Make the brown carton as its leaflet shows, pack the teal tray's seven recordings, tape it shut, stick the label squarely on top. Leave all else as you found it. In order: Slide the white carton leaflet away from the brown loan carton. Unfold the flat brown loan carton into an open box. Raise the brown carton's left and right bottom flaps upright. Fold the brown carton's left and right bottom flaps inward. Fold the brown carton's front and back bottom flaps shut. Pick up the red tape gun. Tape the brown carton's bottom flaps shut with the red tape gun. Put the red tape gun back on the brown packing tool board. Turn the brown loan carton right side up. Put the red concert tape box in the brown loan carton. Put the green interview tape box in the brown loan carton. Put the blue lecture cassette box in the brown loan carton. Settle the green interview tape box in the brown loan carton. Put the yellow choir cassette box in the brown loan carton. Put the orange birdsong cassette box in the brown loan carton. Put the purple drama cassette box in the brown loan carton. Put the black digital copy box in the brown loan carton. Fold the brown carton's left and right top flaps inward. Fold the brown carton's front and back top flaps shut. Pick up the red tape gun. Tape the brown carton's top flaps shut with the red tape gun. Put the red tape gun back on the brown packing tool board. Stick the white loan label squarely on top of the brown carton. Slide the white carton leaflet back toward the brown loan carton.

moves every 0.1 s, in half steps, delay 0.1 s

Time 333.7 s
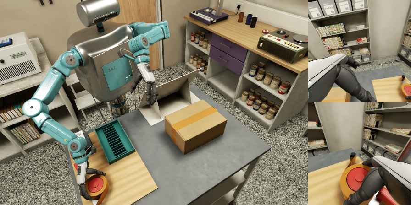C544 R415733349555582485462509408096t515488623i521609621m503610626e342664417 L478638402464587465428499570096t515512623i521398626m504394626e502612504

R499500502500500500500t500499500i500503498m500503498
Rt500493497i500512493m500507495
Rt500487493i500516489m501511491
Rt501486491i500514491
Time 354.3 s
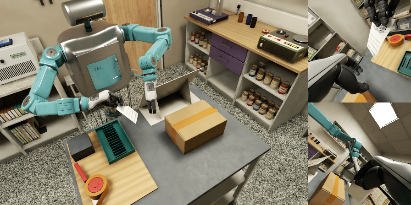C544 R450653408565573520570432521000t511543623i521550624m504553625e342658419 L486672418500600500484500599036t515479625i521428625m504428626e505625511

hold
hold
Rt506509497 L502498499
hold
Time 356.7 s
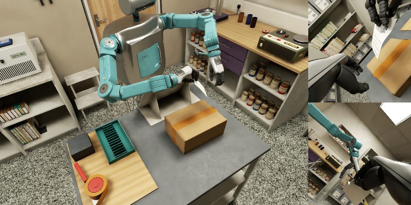C544 R541653446560573532564432535000t513543623i521550624m504552624e432658436 L574672463500600500465500594036t515479625i521428625m504428626e574625558

hold
hold
hold
hold
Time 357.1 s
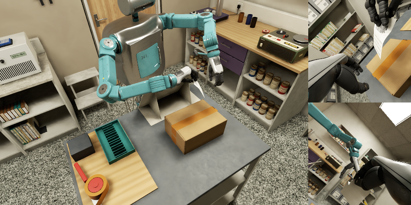C544 R540653446560573532564432535000t513543623i521550624m504552624e432658436 L573672463500600500465500594036t515479625i521428625m504428626e573625558

hold
R500504500t508510497e508518506 L500504500e502522499
R502518499e524558516 L500518500e505570494
R502536499e534590523 L502536499e505612488
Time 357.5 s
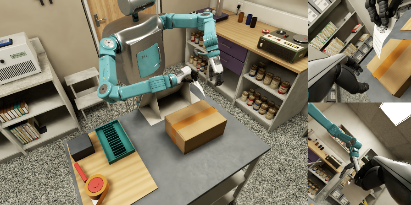C544 R540653446560573532564432535000t513543623i521550624m504552624e432660436 L573672463500600500465500594036t515479625i521428625m504428626e573627558

R502544499e537598524 L504546499e500626485
R500536500e534582521 L502538499e495614483
R498520501e529556520 L498520501e488588481
Re519528515 Le487552485
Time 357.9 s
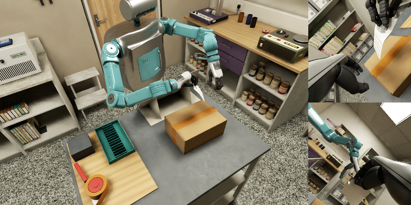C544 R540660446560573532564432535000t514543623i521551624m504552624e439678441 L573679463500600500465500594036t515479625i521428625m504428626e574650555

hold
hold
L500502500
hold
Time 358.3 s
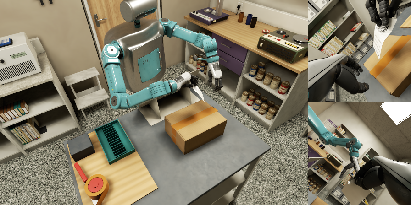C544 R540662446560573532564432535000t514543623i521551624m504552624e442681443 L573680463500600500465500594036t515479625i521428625m504428626e572657554

R500504500500498500500 L500502500
R498520499500486500500 L495508497
R498536499500474500500 L490518495
R498546499500466500500 L485522492
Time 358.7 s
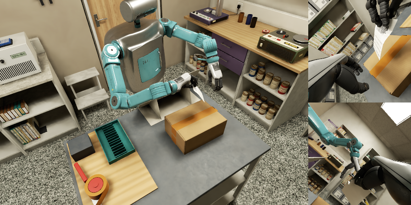C544 R539663446559573534563432537000t514543623i521551624m504552624e443681443 L573681463500600500465500594036t515479625i521428625m504428626e572657554

R497546497500464500500t509511496i499492497m500494497 L487522491
R495546497500464500500t510513495i499491496m500493496 L485522492
R496548499500466500500t510515494i499489495 L485522492
R498550499500470500500 L487522491
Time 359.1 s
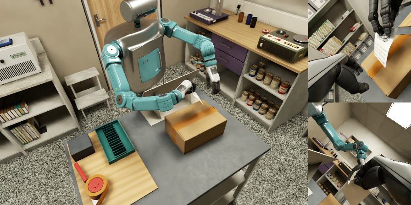C544 R538673446549573548552431551000t514543623i521551624m504551624e450680444 L570686461500600500465500594036t515479625i521428625m504428626e571659553

R498552499500476500500i498489495m501496498 L487522491
R498554501500484500500 L487522491
R499548502t508512495i497490496m501497498 L487520491
R500530500t507509497i498492497m501498499 L490514495
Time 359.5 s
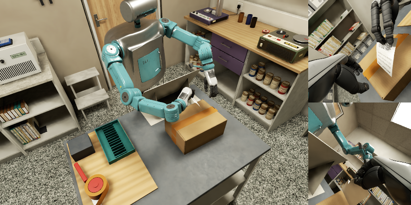C544 R537684446540572557541430559000t515544623i522551624m504550623e457676446 L567690460500600500465500594036t515479625i521428625m504428626e569662551

Ri499492497
R500502500t507510496m500498499 L500500500498500501500
hold
hold
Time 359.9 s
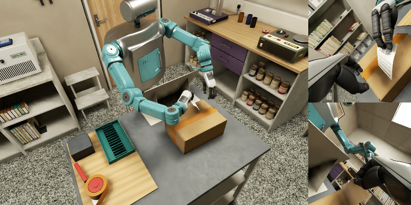C544 R537687446540572557541431559000t515543623i521552625m505550623e458677446 L566692459500600500465500594036t515479625i521428625m504428626e568663551

R498502501493494496500
R496502501484486490500
R497502503481480485500
R496502501481482487500
